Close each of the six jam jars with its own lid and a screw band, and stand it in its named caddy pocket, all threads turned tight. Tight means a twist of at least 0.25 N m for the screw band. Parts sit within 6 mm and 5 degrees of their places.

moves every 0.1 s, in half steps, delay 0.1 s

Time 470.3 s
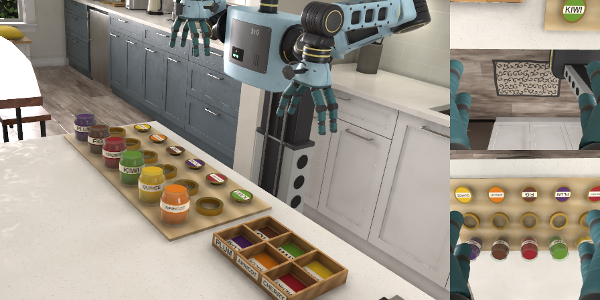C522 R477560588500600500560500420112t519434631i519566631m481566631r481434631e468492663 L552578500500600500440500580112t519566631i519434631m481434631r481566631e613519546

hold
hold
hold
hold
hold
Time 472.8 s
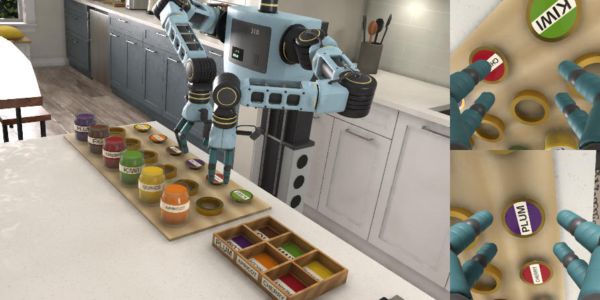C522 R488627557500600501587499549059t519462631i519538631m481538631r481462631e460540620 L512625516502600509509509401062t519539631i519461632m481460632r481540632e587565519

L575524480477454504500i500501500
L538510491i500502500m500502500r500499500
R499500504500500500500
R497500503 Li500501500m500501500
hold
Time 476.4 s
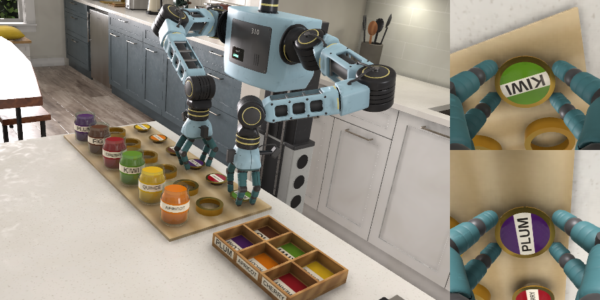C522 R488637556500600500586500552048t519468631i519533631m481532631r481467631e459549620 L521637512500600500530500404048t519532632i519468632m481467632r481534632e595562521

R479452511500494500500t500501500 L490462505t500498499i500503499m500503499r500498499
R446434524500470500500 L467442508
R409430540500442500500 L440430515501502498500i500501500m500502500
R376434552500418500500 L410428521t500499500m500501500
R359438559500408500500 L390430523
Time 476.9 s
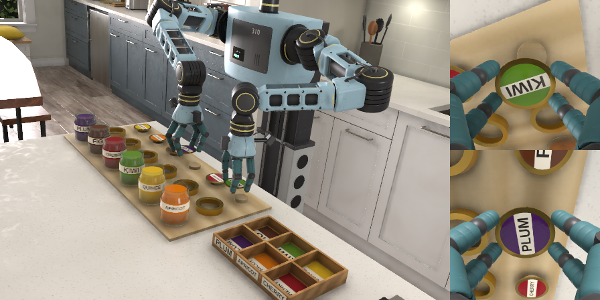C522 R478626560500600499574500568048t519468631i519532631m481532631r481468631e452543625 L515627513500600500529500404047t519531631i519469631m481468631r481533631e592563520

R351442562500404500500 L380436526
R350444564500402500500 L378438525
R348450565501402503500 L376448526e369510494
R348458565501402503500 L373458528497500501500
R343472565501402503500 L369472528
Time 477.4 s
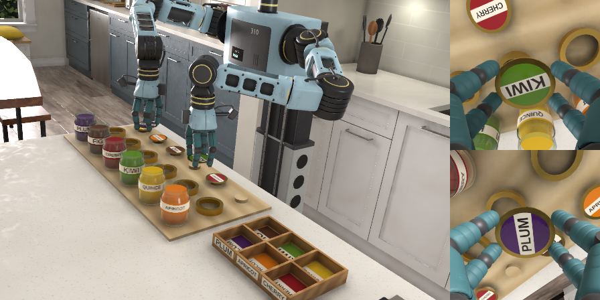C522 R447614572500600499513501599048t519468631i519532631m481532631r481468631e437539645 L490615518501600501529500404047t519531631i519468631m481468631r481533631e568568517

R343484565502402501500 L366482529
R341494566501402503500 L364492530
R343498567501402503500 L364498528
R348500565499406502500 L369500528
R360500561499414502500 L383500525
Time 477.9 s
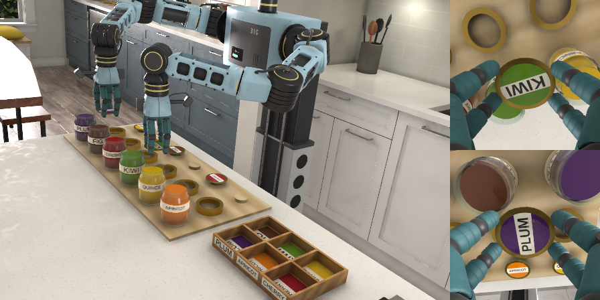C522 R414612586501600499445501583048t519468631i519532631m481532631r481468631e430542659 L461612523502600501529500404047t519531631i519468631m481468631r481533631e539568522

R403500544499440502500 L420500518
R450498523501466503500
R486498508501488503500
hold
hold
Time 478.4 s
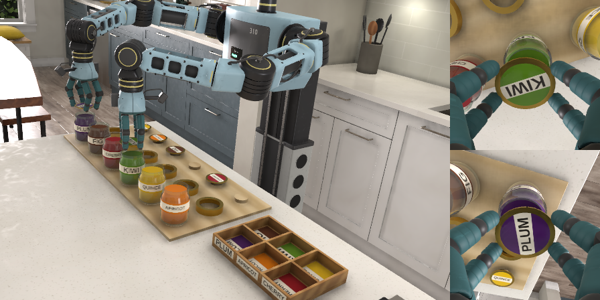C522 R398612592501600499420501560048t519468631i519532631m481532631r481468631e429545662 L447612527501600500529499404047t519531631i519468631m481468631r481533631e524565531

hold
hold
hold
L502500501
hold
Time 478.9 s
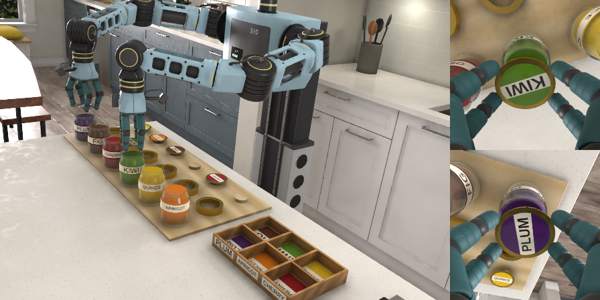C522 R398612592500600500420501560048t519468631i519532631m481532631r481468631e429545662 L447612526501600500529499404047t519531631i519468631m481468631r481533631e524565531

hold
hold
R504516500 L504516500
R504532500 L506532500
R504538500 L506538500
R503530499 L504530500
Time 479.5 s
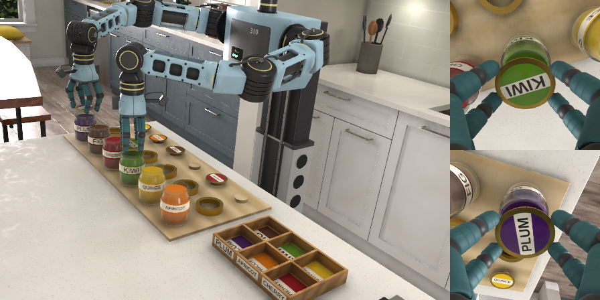C522 R398614592500600500420500560048t519468631i519532631m481532631r481468631e429546662 L448614526501600500529500404047t519531631i519468631m481468631r481533631e524566531

L504518501
R502506501
hold
hold
hold
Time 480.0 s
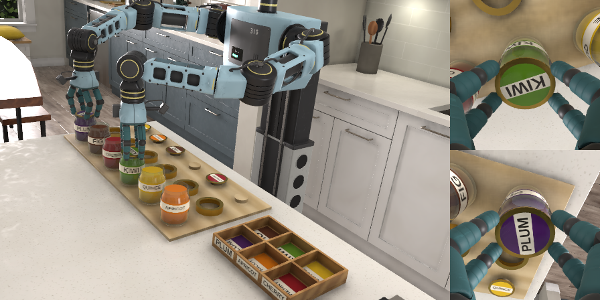C522 R398618592500600500420501560048t519468631i519532631m481532631r481468631e429548661 L448619526501600500529499404047t519531631i519468631m481468631r481533631e525568531

hold
R504500501 L502498501
hold
L504498501
hold
hold
R504498501
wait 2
R504500501 L502500501m500501500
Ri500499500r500499500 Lt500499500i500499500m500499500r500499500
Rt500498500i500502500m500502500r500498500 Lt500502500i500498500m500498500r500502500
R502496501t500495500i500505500m500505500r500495500e503496493 L503494503t500505500i500495500m500495500r500505500
R503484503t500493500i500506500m500506500r500494500e502486494 L505478510t500507500i500494500m500495500r500506500
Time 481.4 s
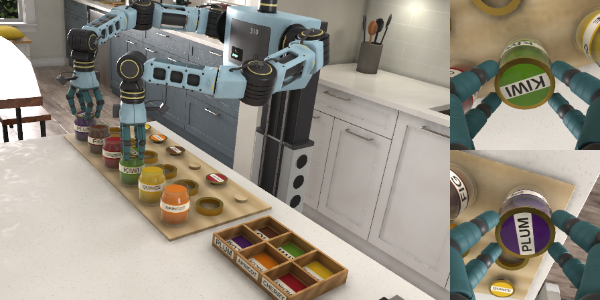C522 R398618592500600500420500560049t519468631i519533631m481532631r481467631e429548661 L448619526501600500529499404048t519532631i519468631m481467631r481533631e525568531

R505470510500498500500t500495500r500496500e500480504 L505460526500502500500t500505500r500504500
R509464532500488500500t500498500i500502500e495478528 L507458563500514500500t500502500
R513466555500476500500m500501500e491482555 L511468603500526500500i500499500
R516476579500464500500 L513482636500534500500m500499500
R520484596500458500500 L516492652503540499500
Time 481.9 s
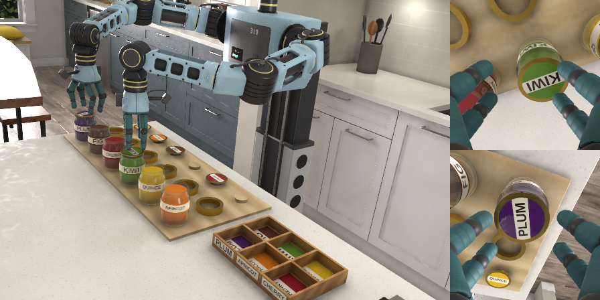C522 R399614595500600500417500556060t519462631i519538631m481538631r481462631e428544666 L449613534500600499523499403060t519538631i519462631m481463631r481538631e525567531

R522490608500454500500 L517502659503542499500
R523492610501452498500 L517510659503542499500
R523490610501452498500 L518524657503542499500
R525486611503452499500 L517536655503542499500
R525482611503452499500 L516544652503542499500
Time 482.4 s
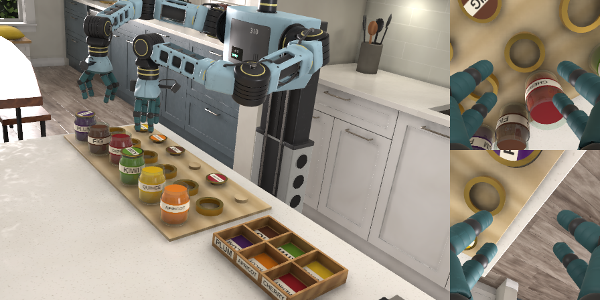C522 R403611617500600499403500526060t519462631i519538631m481538631r481462631e428543689 L452613566500600499494499400060t519538631i519462631m481462631r481538631e521570535

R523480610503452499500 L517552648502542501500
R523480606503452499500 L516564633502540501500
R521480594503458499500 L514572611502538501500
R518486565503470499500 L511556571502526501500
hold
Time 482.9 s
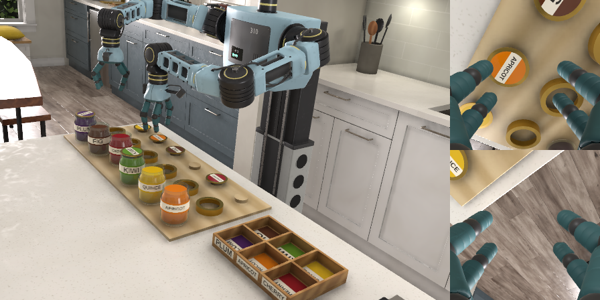C522 R408607639500600499400499492060t519462631i519538631m481538631r481462631e436546711 L454625596501600499465500406060t519538631i519462631m481462631r481538631e513576547

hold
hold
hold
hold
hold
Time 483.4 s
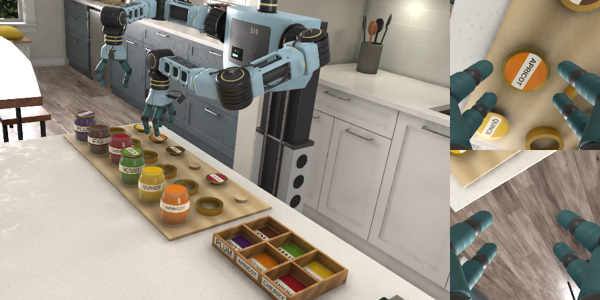C522 R409606643500600500401500485060t519462631i519538631m481538631r481462631e437547714 L455629600500600500459500409060t519538631i519462631m481462631r481538631e512578550

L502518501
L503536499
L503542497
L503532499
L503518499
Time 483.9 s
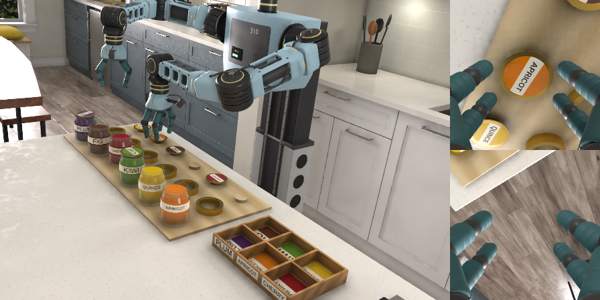C522 R409606643500600500401500485060t519462631i519538631m481538631r481462631e437547714 L455634600500600500459500409060t519538631i519462631m481462631r481538631e513579550

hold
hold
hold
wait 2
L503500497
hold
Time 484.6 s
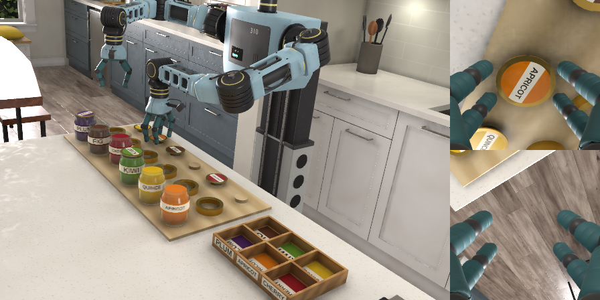C522 R409606643500600500401500485060t519462631i519538631m481538631r481462631e437547714 L455636600500600500459500409060t519538631i519462631m481462631r481538631e513580550

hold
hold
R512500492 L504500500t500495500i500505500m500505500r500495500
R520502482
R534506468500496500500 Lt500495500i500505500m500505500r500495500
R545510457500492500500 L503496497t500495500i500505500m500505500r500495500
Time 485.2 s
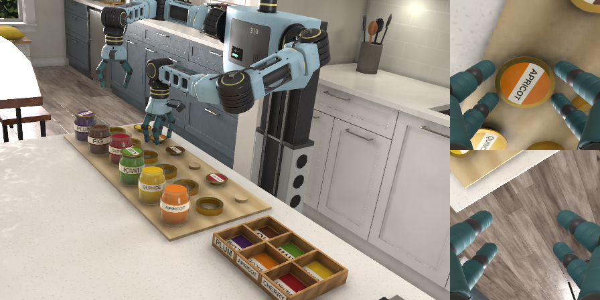C522 R410607642500600500401500485060t519462631i519538631m481538631r481462631e437547714 L455636600500600500459500409053t519534631i519465631m481465631r481535631e513581550

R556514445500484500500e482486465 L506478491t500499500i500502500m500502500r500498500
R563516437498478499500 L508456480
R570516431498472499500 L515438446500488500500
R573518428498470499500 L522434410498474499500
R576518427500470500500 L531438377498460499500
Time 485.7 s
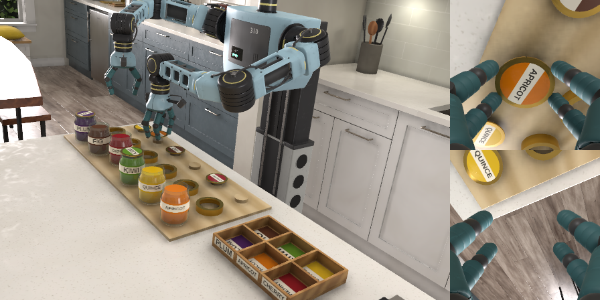C522 R420610631500600500403500474060t519462631i519538631m481538631r481462631e433545706 L456631597500600500461500408048t519532631i519468631m481468631r481533631e514578547

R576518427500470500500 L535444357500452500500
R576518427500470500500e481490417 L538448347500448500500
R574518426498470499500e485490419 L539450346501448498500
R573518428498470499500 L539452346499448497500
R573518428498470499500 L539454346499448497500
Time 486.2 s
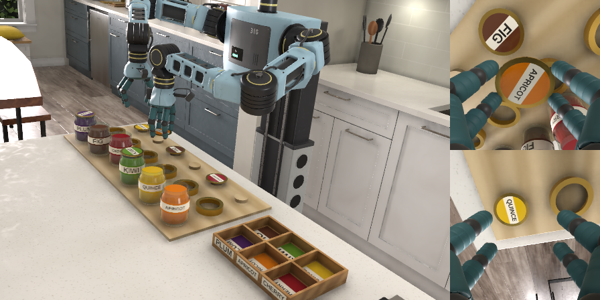C522 R437614614500600501412500452060t519462631i519538631m481538631r481462631e428542686 L463618565500600500496500400049t519532631i519468631m481468631r481533631e531573528

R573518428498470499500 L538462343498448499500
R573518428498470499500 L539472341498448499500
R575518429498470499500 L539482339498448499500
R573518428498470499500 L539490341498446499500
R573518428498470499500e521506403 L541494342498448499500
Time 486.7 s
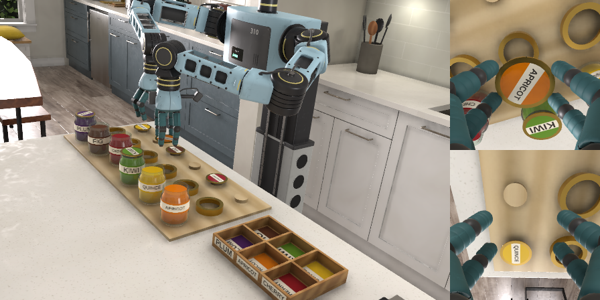C522 R452619598500600501425500434060t519462631i519538631m481538631r481462631e428544666 L470611531500600500533500406049t519532631i519468631m481468631r481533631e546569520

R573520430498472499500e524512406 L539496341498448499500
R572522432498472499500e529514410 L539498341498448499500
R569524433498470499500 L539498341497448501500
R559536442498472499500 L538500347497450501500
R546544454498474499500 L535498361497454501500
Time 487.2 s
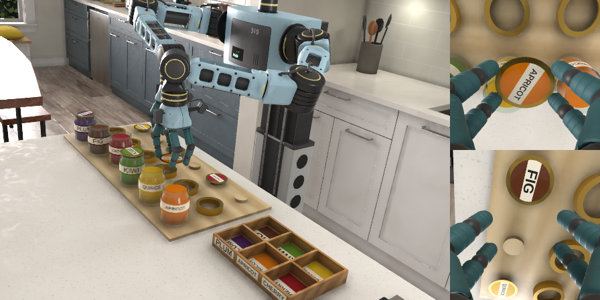C522 R466623584500600501439501421060t519462631i519538631m481538631r481462631e433546650 L477611501501600501563500422049t519532631i519468631m481468631r481533631e551566518

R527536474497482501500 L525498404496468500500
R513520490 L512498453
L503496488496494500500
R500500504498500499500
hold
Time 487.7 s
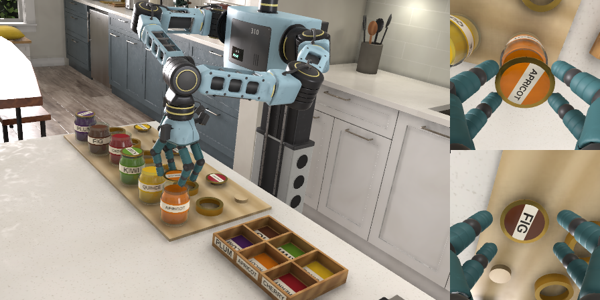C522 R472629578500600500449500414060t519462631i519538631m481538631r481462631e437550642 L481611482500600500578500438049t519532631i519468631m481468631r481533631e549564518

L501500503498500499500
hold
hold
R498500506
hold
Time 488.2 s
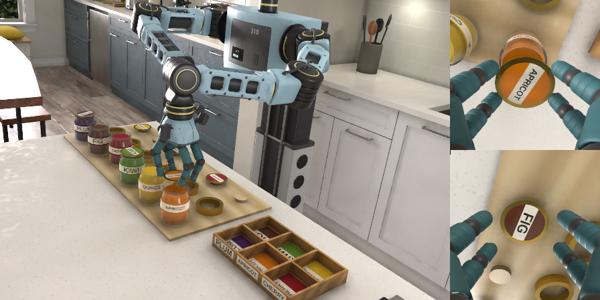C522 R472629577500600500449500414060t519462631i519538631m481538631r481462631e437550642 L481611481500600499578499438049t519532631i519468631m481468631r481533631e549564518

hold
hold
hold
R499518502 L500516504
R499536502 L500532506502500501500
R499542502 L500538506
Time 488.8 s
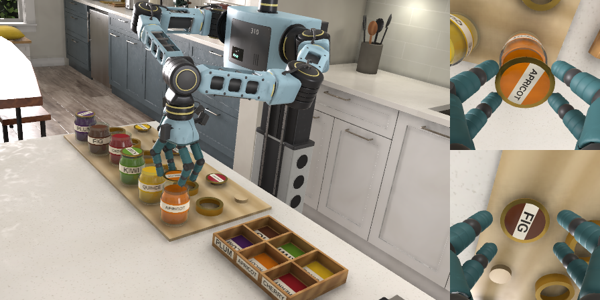C522 R471630578500600500449500414060t519462631i519538631m481538631r481462631e437550642 L481612481500600499578499438049t519532631i519468631m481468631r481533631e549564518

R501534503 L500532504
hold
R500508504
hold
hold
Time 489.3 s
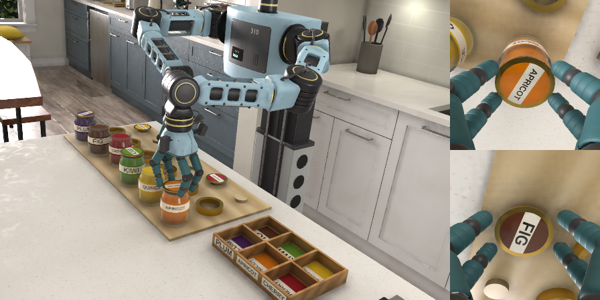C522 R471636578500600500449500414060t519462631i519538631m481538631r481462631e437554641 L481618482500600500578500438049t519532631i519468631m481468631r481533631e549566518

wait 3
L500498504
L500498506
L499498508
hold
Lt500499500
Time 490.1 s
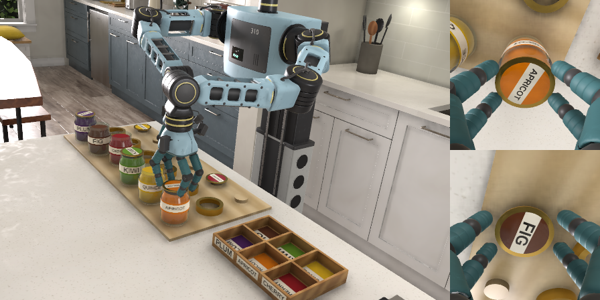C522 R471636578500600500449500414060t519462631i519538631m481538631r481462631e437554641 L481618482500600500578500438049t519532631i519468631m481468631r481533631e549566518

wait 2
R501502503t500505500i500495500m500495500r500505500 L501500503
Lt500501500r500499500
Rt500505500i500495500m500495500r500505500 L501498503t500502500i500498500m500498500r500502500
R500498504t500505500i500495500m500495500r500505500 L502492505t500505500i500495500m500495500r500505500
R497480503500502500500t500502500i500498500m500498500r500502500 L504478512500502500500t500505500i500495500m500495500r500505500
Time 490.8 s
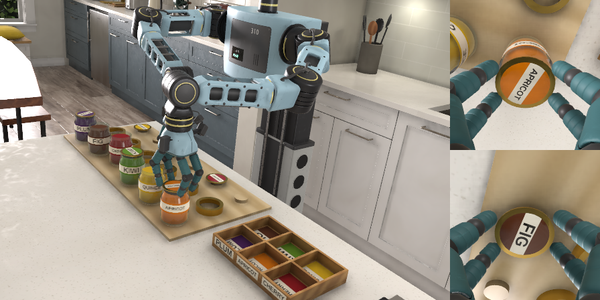C522 R471636578500600500449500414051t519467631i519534631m481534631r481466631e437554641 L481618482500600500578500438050t519533631i519467631m481468631r481533631e549566518

R487456501500506500500i500498500m500498500r500502500 L509462525500506500500i500496500m500496500
R460434497500520500500 L523460556500520500500
R431420495500534500500t500501499 L538468588500534500500
R402416487500546500500 L553486617501546498500
R383420486500550500500 L560500633501554498500
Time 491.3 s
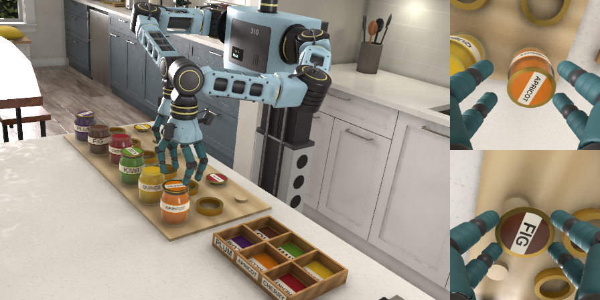C522 R466627577500600500441500419047t519468631i519532631m481532631r481468631e435550644 L484612489500600500572500431059t519538631i519463631m481463631r481538631e556565517

R371430484500552500500 L561518640503556499500
R363440483500554500500 L562530638503558499500
R357458481502554501500 L560544637503558497500
R355472480501554503500 L558554630503558497500
R357486481501552503500 L551568617505556498500
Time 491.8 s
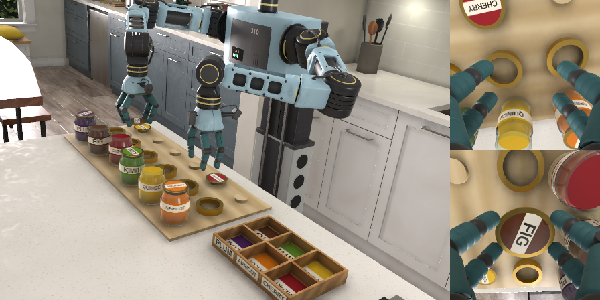C522 R439613573501600500415501447047t519469631i519532631m481532631r481468631e433545649 L496616517500600498540498408059t519538631i519462631m481463631r481538631e573567517

R367496484499548502500 L544576597505550498500
R407500489499534502500 L528558565503536499500
R451500498499518504500
hold
hold
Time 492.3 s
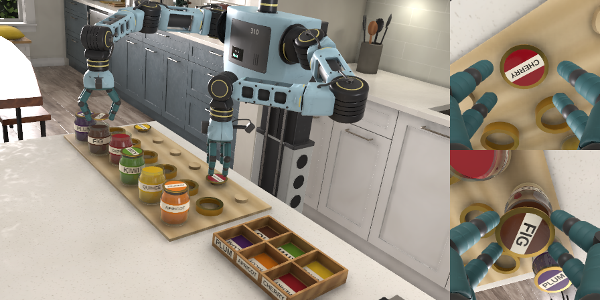C522 R415611570502600501403502474047t519469631i519532631m481532631r481468631e436548643 L504628534500600499509499400059t519538631i519462631m481463631r481538631e579570518

R501500503
L501500503
hold
hold
hold
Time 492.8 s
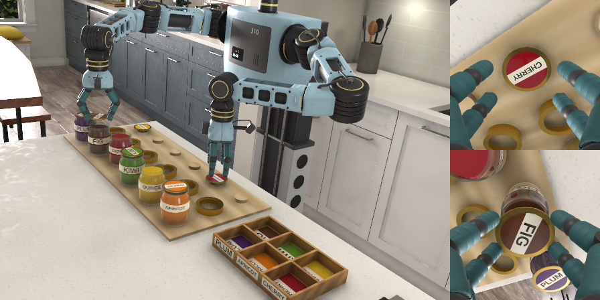C522 R415612570500600500403500475047t519469631i519532631m481532631r481468631e436548643 L504629535500600500509500400059t519538631i519462631m481463631r481538631e579570518

hold
R503498503
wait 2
R503516503 L500518500
R502532505 L500536500
R502538505 L502544501
R501530503 L501534503
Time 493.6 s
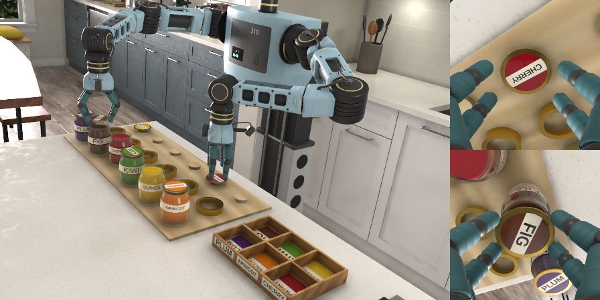C522 R415614570500600500403500475047t519469631i519532631m481532631r481468631e436549643 L504631534500600500509500400059t519538631i519462631m481463631r481538631e579571518

L501520503
hold
R502500505
hold
R500500504
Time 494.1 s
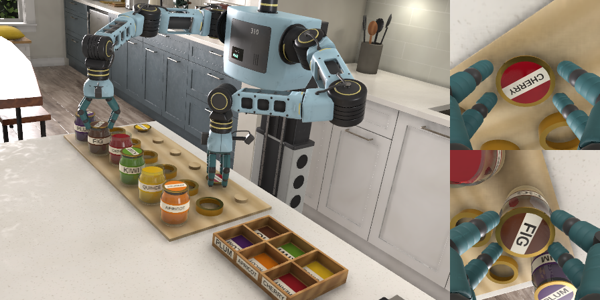C522 R415618570500600500403500475047t519469631i519532631m481532631r481468631e436551643 L504636534500600500509500400059t519538631i519462631m481463631r481538631e579572519

hold
Ri500499500m500499500 L501500503t500495500i500505500m500505500r500495500
R501500503i500501500m500501500r500499500 L501502503
Rt500498500i500502500m500502500r500498500 Lt500495500i500505500m500505500r500495500
R501498503t500495500i500505500m500505500r500495500 L501502503t500495500i500505500m500505500r500495500
R502488505t500494500i500506500m500505500r500494500 L497488501t500499500i500502500m500502500r500498500
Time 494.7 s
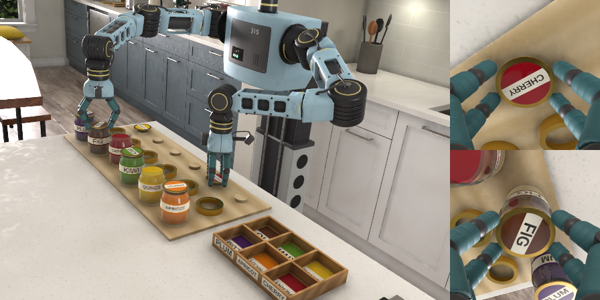C522 R415618570500600500403500475048t519468631i519533631m481533631r481467631e436551643 L504636534500600500509500400051t519533631i519467631m481467631r481534631e579572519

R505474510 L492466503t500499500
R512464529i500502500e486468529 L471442508
R523464556e473464558 L438426515
R534472584 L404420520
R543486605 L380422526
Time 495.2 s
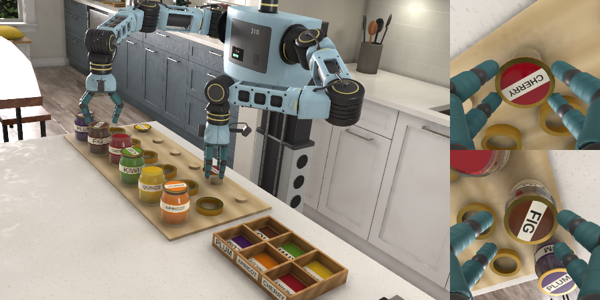C522 R418613575499600500403499475059t519463631i519538631m481538631r481462631e432545652 L498627535500600500509500400048t519532631i519468631m481468631r481532631e570572518

R547500615 L364428528500500500500
R551512621 L359434531
R554520620 L355446531
R555532618 L352462532
R554540616 L348478531
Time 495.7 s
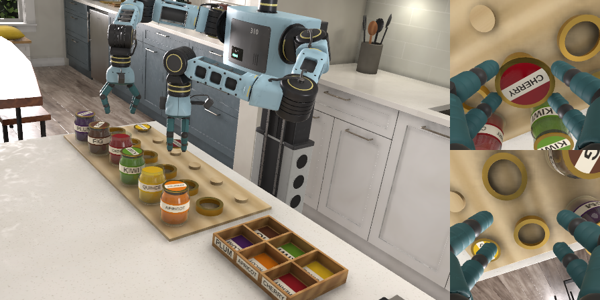C522 R427614598499600499403499475059t519463631i519538631m481538631r481462631e427544676 L469614541501600501509501400048t519532631i519468631m481468631r481532631e539571523

R550548614e503516596 L346488530
R545556604e507518580 L346496530
R540566589e508522561 L352498528
R532560562 L384500523
R520540536 L433500512
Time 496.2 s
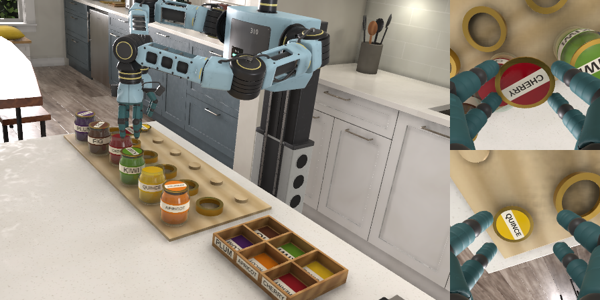C522 R437625619500600500403500475059t519463631i519538631m481538631r481462631e429548693 L437612547502600502509501400048t519532631i519468631m481468631r481532631e510563545

L475500503
hold
hold
hold
L502500501
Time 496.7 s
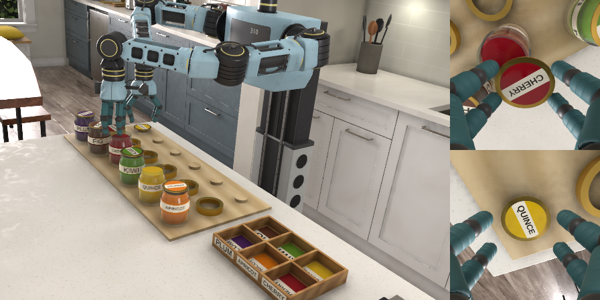C522 R438629622500600500403500475059t519463631i519538631m481538631r481462631e429548694 L431612548501600500509500400048t519532631i519468631m481468631r481532631e508562549

hold
R503508499
R501526496
R501538496
R501538498
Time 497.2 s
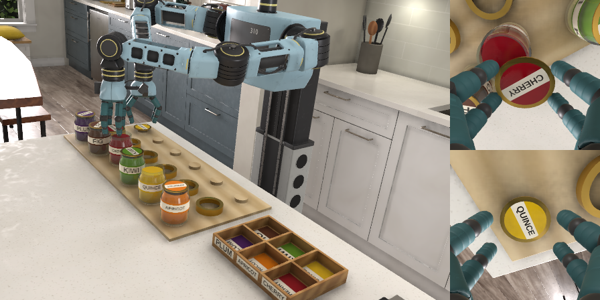C522 R438631622500600500403500475059t519463631i519538631m481538631r481462631e429549693 L431612548500600500509500400048t519532631i519468631m481468631r481532631e508562549

R502526501
hold
hold
hold
hold
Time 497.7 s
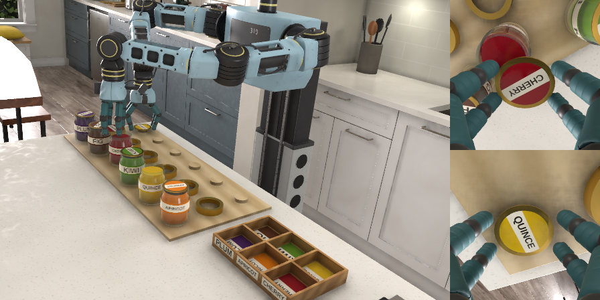C522 R438636622500600500403500475059t519463631i519538631m481538631r481462631e428551692 L431612548500600500509500400048t519532631i519468631m481468631r481532631e508562549

hold
hold
hold
R503498497
hold
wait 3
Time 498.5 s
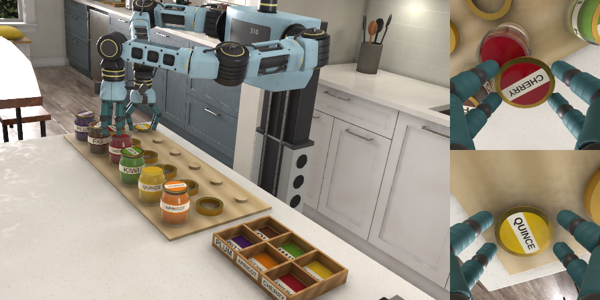C522 R438636622500600500403500475059t519463631i519538631m481538631r481462631e428551691 L431612548500600500509500400048t519532631i519468631m481468631r481532631e508562549

R504500500t500505501i500495500m500495500r500505500 L515498527
R504502500 L523498550
Rt500505501i500495500m500495500r500505500 L524498548
R504496500t500504500i500495500m500495500r500505500 L517498528
R499472502t500502499i500498499m500498499r500502499
R490442503i500498499m500498499r500502499
